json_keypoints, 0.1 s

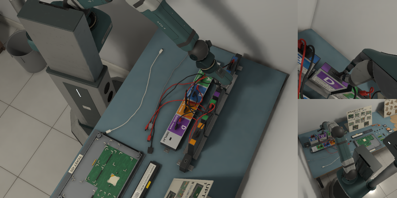R -20 -651 182, 3 3 -100, -17 -98 -3, 0, tips 14 39 124, 16 55 126, 7 45 63. Base. Camera -722 -698 1431, 39 22 -89, 35 -93 -7
{"arm": {"points": [-23.1, -655.1, 301.7, -18.3, -641.6, 182.1, -21.8, -661.3, 181.4], "thumb": [14.4, 38.7, 124.1], "index": [16.1, 55.0, 125.7], "middle": [6.6, 44.8, 62.9]}, "base": [0.0, 0.0, 0.000]}

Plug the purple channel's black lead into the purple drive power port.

{"arm": {"points": [-14.4, -655.6, 299.5, -16.9, -640.9, 180.0, -18.9, -661.0, 179.3], "thumb": [18.8, 66.5, 111.4], "index": [22.3, 26.4, 110.9], "middle": [6.6, 44.8, 62.7]}}
